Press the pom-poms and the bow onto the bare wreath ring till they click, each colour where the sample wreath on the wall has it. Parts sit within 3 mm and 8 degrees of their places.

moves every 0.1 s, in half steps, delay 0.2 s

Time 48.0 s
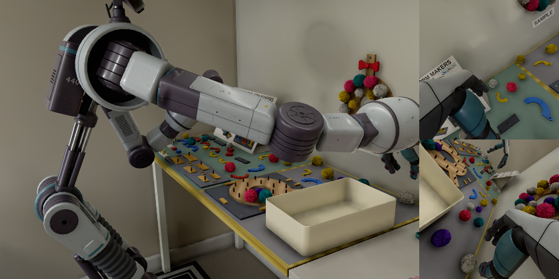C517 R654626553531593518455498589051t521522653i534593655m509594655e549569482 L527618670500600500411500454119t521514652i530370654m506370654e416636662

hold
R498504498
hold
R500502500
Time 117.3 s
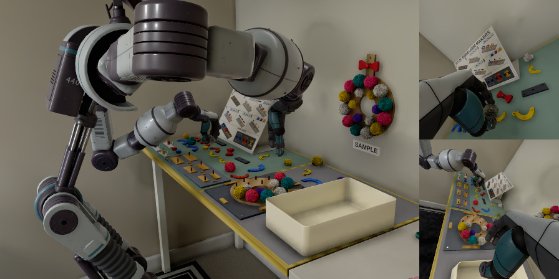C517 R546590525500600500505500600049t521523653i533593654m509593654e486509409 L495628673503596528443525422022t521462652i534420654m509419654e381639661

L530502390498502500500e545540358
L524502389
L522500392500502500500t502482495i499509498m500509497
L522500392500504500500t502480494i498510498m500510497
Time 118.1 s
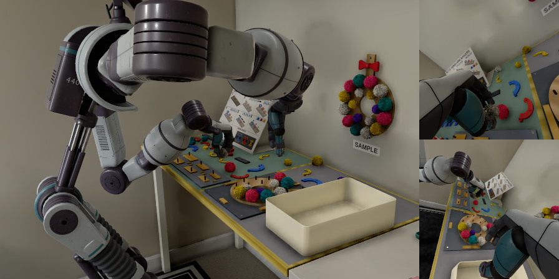C517 R546590525500600500505500600049t521523653i533593654m509593654e486509409 L507628626504596528440525424022t521462653i533420654m509419654e401649622

L520502390e546496459
L522504392e557492482
L521510396500502502500e543492464
L519526406498504502500e522494456
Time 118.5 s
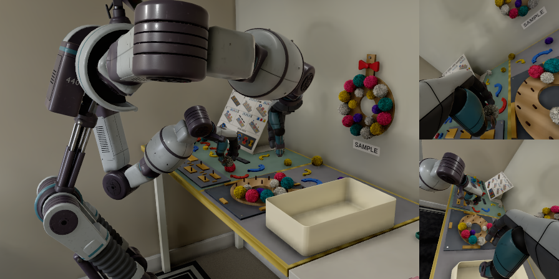C517 R546590525500600500505500600049t521523653i533593654m509593654e486509409 L511628602505596528439525425022t520462653i533420654m509419654e409649609

L513540421e508498473
L508544455e502500500
L504538482e500500516
L500524498
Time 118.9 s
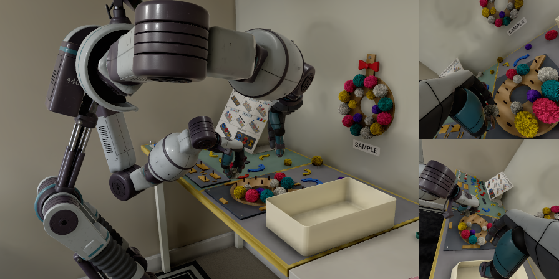C517 R546590525500600500505500600049t521523653i533593654m509593654e486509409 L515633582505596528438525426022t520462653i533420654m509419654e415648603

Lt502481495i499509498m499509497
L500500500t502485496i499507498m500507498
hold
Lt502481495i499508498m500509497
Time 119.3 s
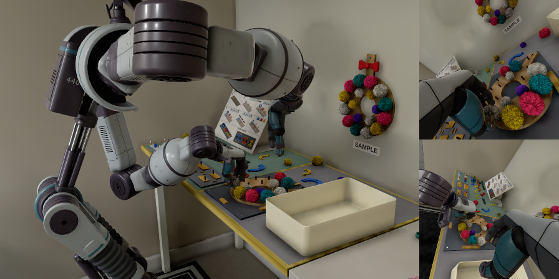C517 R546590525500600500505500600049t521523653i533593654m509593654e486509409 L516638579505596527437524426023t520463653i534420654m509419654e415648605

L500504502502500498500t502478494i498510497m499511496
L502506502505500497500t502477493e503500515
L500508500i498511497e504500517
L500510500e501500513
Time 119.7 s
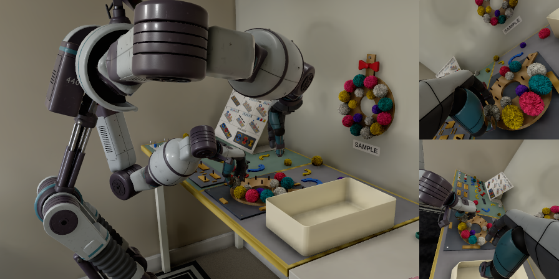C517 R546590525500600500505500600049t521523653i533593654m509593654e486509409 L516638579505596528438525426025t521464653i534419654m509418655e415648605

L500512500e498502508
L500510500e498502508
L500510498e499500506
L500510498
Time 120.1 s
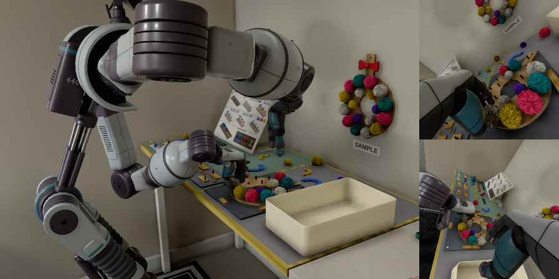C517 R546590525500600500505500600049t521523653i533593654m509593654e486509409 L516640579506595529438527426026t521464653i534419655m508418655e415648608

L500510500
L500512500t503475492i498512496m500513495
L500514500t503471491i498514496m500515494
L500518500t504467489i498515495m500516494
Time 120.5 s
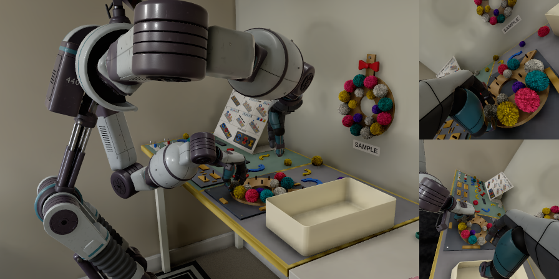C517 R546590525500600500505500600049t521523653i533593654m509593654e486509409 L516642579506595529438527426027t520465653i534418655m508417655e415648608

L500522502t504466488m500517494
L500526502t505465488i498516495
L502530502
L502502502500500502500
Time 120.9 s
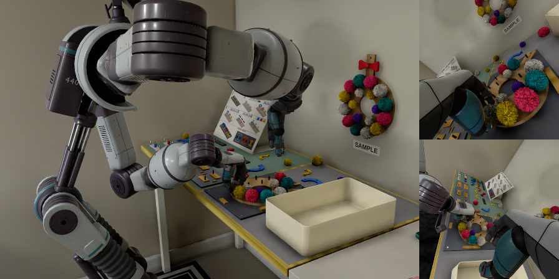C517 R545590525500600500505500600049t521523653i533593654m509593654e486509409 L516642579507595530438528426028t520466653i534419654m508416654e414648608

hold
L503502503
hold
hold
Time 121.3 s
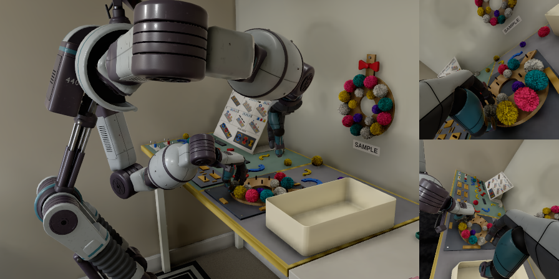C517 R546590525500600500505500600049t521523653i533593654m509593654e486509409 L516642579507595531438528427028t520465654i535419654m509416655e414648608

hold
L500502502496500501500t502478494i498510498m499511497
Lt500496500i500502500m500502500
Lt500501500i500499500m500499500
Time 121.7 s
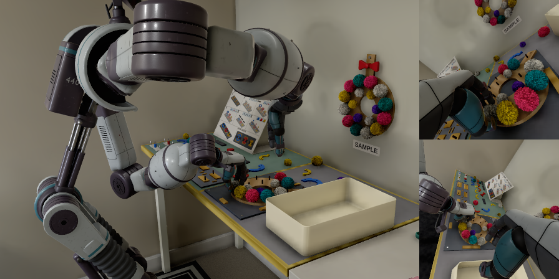C517 R546590525500600500505500600049t521523653i533593654m509593654e486509409 L516642579507595531438528427028t520465654i535418654m509416655e414648608

hold
Lt500500499i500499499m500499500
Li500499500m500498500
Lt500503500i500496500m500495500
Lt501508500i499492500m500491500
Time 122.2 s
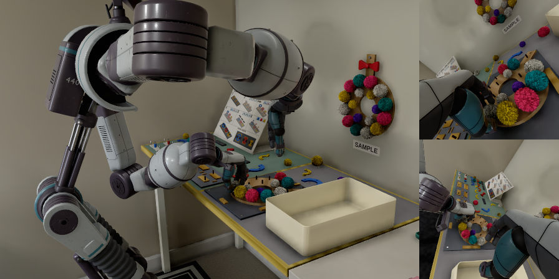C517 R546590525500600500505500600049t521523653i533593654m509593654e486509409 L516642579507595529438527426032t520468654i535416654m509415655e414648608

Lm500492500
Lt501504500i499498500m500498500
L500494500t501500500m500503500
L500476500t500499500m500504500
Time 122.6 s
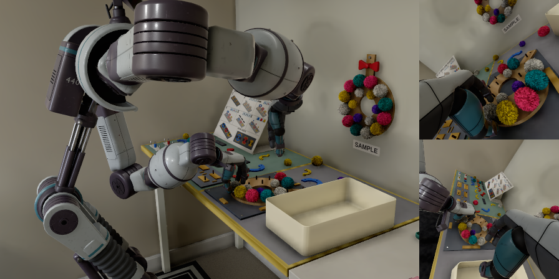C517 R546590525500600500505500600049t521523653i533593654m509593654e486509409 L516643579506596529438526426047t521475654i534409654m509406654e414648608

L499456506e508496483
L497440522500502502500t500499500e503498478
L494440548498504502500t500502500i500497500m500497500e499500496
L489458577496504501500t500503500i500496500m500496500e490504535
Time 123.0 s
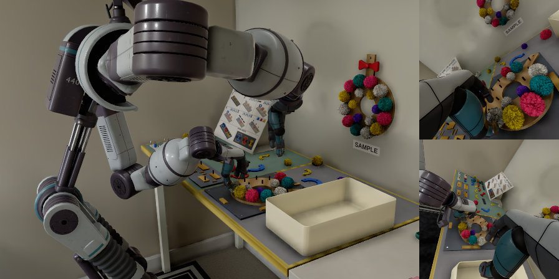C517 R546590525500600500505500600049t521523653i533593654m509593654e486509409 L516636580506596529438526426044t521474654i534410655m509410654e415647606

L486478601496504501500e462508533
L484492611496504501500e446508531
L480498608496504501500e451508547
L482498609496506501500e461504565
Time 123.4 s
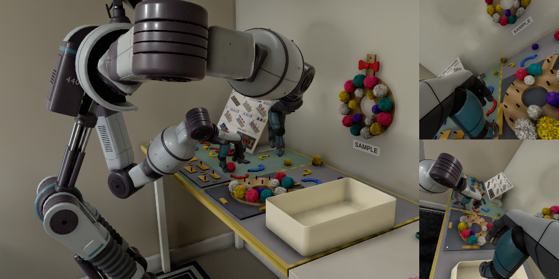C517 R546590525500600500505500600049t521523653i533593654m509593654e486509409 L513628598506597525435523427050t521477653i534406655m509406654e412648609

L484500609496506501500e462500570
L484500611496504501500e462496570
L482500609496504501500e462494570
L482500609496504501500e461494567
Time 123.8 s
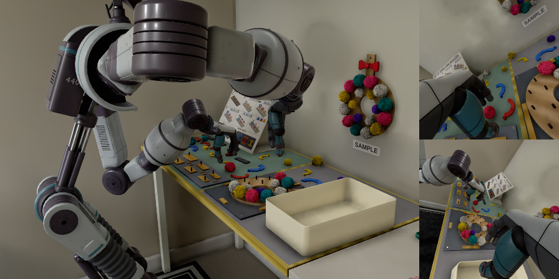C517 R546590525500600500505500600049t521523653i533593654m509593654e486509409 L510628621506598521432519429051t521477653i534406655m509406654e403649621

L482500609496504501500e461492565
L478498608496504501500e459488565
L476498607496506501500
L473498607496506501500
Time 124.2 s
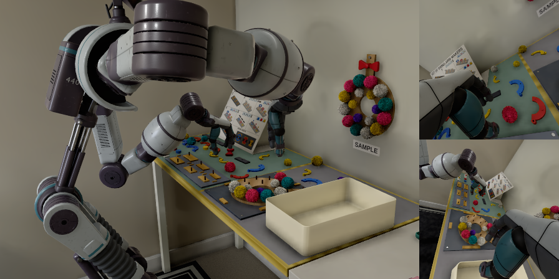C517 R546590525500600500505500600049t521523653i533593654m509593654e486509409 L506628644505598517429515431051t521477653i534406655m509406654e395647636

L471500606496504501500
L469500606498504502500e448478558
L465498605498504502500e448474560
L463498604496504501500
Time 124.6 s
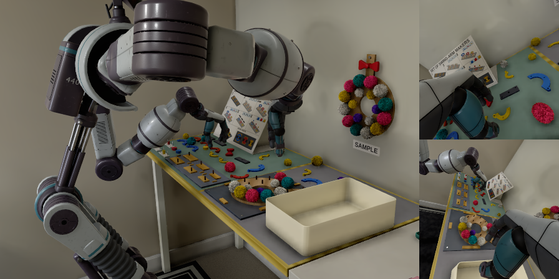C517 R546590525500600500505500600049t521523653i533593654m509593654e486509409 L500628667505599513426512434051t521477653i534406655m509406654e385644648

L459500602496504501500
L457500601496504501500
L455498601496504501500
L453500600495504503500
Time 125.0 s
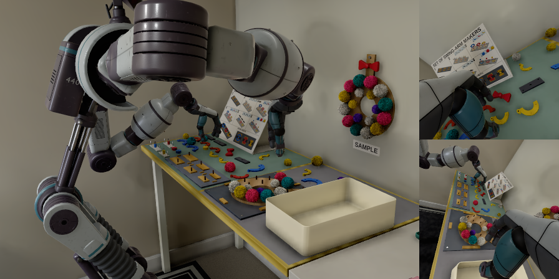C517 R546590525500600500505500600049t521523653i533593654m509593654e486509409 L491628689504599509424509436051t521477653i534406655m509406654e374638660

L453500600495506503500
L453500600496506501500
L453500600496504501500
L453500600495504503500
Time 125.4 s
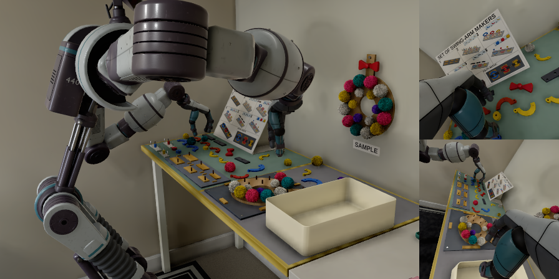C517 R546590525500600500505500600049t521523653i533593654m509593654e486509409 L482628711502600505421505439051t521477653i534406655m509406654e363632669

L456502597497504503500
L460506590498504502500
L465512574498504502500
L475518550498502502500
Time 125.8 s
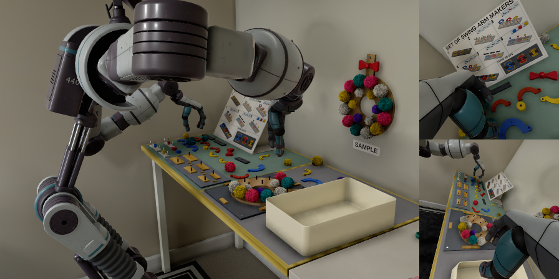C517 R546590525500600500505500600049t521523653i533593654m509593654e486509409 L472629732501600502419502442051t521477653i534406655m509406654e356624676

L486518526
L496510509
L500502502
hold
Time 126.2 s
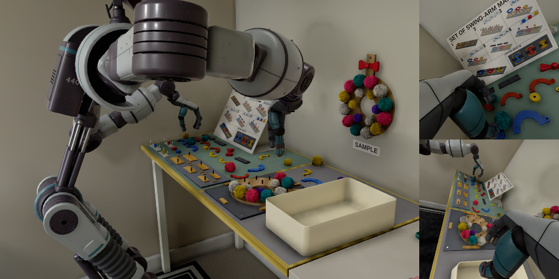C517 R546590525500600500505500600049t521523653i533593654m509593654e486509409 L467632741500600500418500443051t521477653i534406655m509406654e353621679

hold
L501518494
L502538490t500497500i500502500m500502500
L502556490t500494500i500505500m500505500
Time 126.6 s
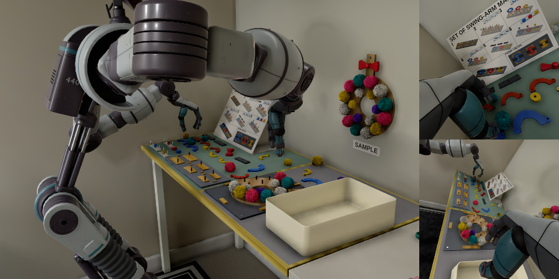C517 R546590525500600500505500600049t521523653i533593654m509593654e486509409 L467632741500600500418500443051t521477653i534406655m509406654e353621678

L501562494t500494500
L498554498t500495500i500505500m500505500e498516473
L500538500t500495500i500505500m500505500e500512480
L500518500t500496500i500505500m500505500e502506490
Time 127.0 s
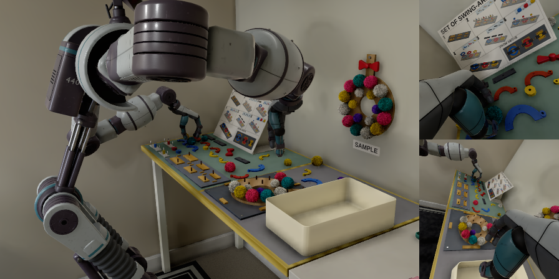C517 R546590525500600500505500600049t521523653i533593654m509593654e486509409 L468644739500600500418500443040t521471653i534411655m509411654e352624674

L500506500t500495500i500505500m500505500
Lt500501500i500502500m500499500
Lt501491498i499503499m500503499
Lt501482495i499507498m500507497
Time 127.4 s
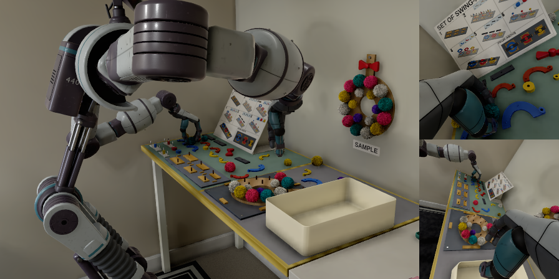C517 R546590525500600500505500600049t521523653i533593654m509593654e486509409 L468647739500600500418500443032t521468654i534416655m509415655e352626671

Lt502476493i499510497m500511496
L500498500
L500484498t501485496i499508498m500508498
L501462496
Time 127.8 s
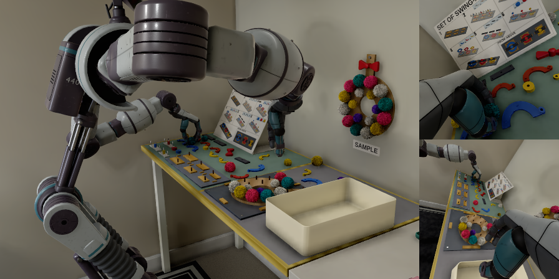C517 R546590525500600500505500600049t521523653i533593654m509593654e486509409 L468648739500600500418500443028t522465653i534417654m509416654e352626671

L506440483500504500500t501487497
L514428464500508500500
L524442436500510500500t501485496m499508497
L531464413500512502500t502482495i499508498m499509497
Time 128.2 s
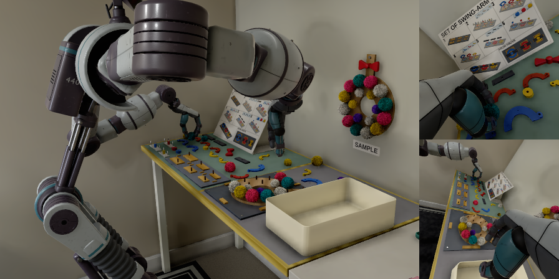C517 R546590525500600500505500600049t521523653i533593654m509593654e486509409 L468638737500600500417501444026t522464653i534418654m509417654e352624673

L534484401500512502500t502480495i499509498m499510497
L534494399498512500500t502479494i499510498e516518483
L537500397498514500500i499511498m499511497e519522480
L537500397498514500500t502479494i499512497m499512496
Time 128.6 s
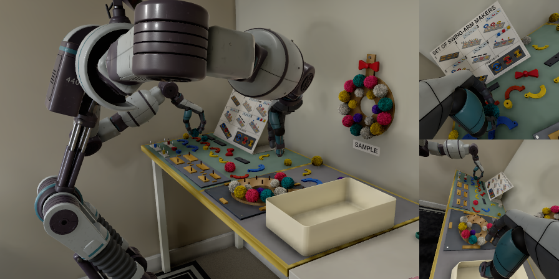C517 R546590525500600500505500600049t521523653i533593654m509593654e486509409 L475631718500600501413500451025t522463653i534419654m509418654e354624675

L537500397498514500500
L535502397498512500500
L535500397498512500500
L536500399500514500500
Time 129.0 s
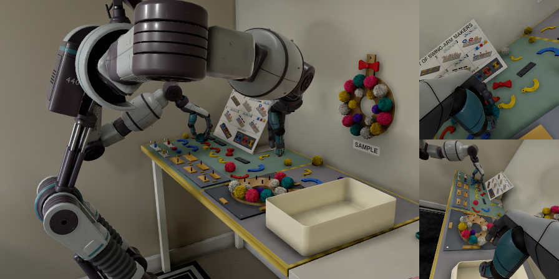C517 R546590525500600500505500600049t521523653i533593654m509593654e486509409 L483631696500600500408500461023t522463653i534420654m509419654e358628671

L536502399500514500500e542524478
L535502397498512500500e545526473
L535500397498512500500e547524473
L536500399498514500500e551522474
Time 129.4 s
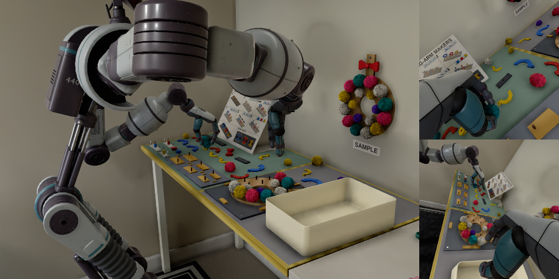C517 R546590525500600500505500600049t521523653i533593654m509593654e486509409 L490631674500600501405500469023t522463653i534420654m509419654e365633667

L536500399498514500500
L535500397498512500500
L535500397498512500500
L537500397498514500500
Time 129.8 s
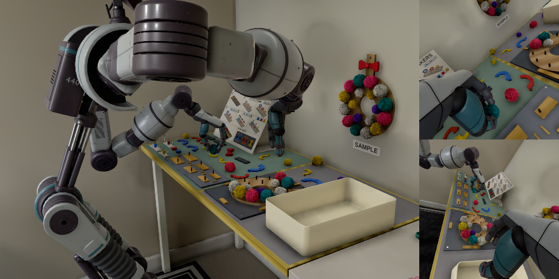C517 R546590525500600500505500600049t521523653i533593654m509593654e486509409 L498631652500600501402500479023t522463653i534420654m509419654e376638662

L537502397500514502500
L536502399500514500500
L534500399498514500500
L535500397498512500500
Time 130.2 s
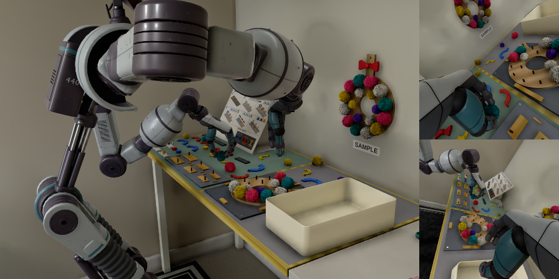C517 R546590525500600500505500600049t521523653i533593654m509593654e486509409 L506631630500600501401500488023t522463653i534420654m509419654e389642654

L535502397498512500500
L534504399498512500500e557502476
L532512409498512500500e549494502
L527524424498512500500t501481494i498509497m500509496e533496497
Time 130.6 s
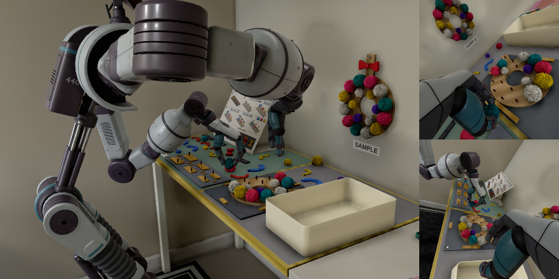C517 R546590525500600500505500600049t521523653i533593654m509593654e486509409 L513632607500600500400500497023t522463653i534420654m509419654e402645644

L517532450498508500500t501479493i498510497m500510496e506502489
L508530475
L501520494
L500508500498502500500t501484496i499507498m500507498
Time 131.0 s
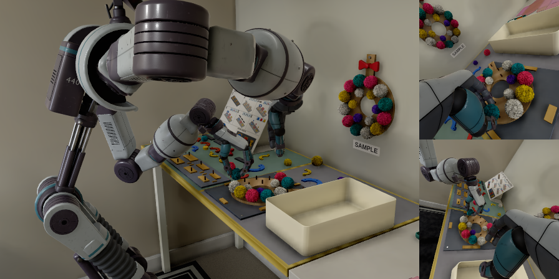C517 R546590525500600500505500600049t521523653i533593654m509593654e486509409 L518636593500600501400500504024t521464653i533420654m509419654e409645642

Lt501484496
Lt501484496
Lt501481495i499509498m499509497
Lt502477493i499510497m499511496
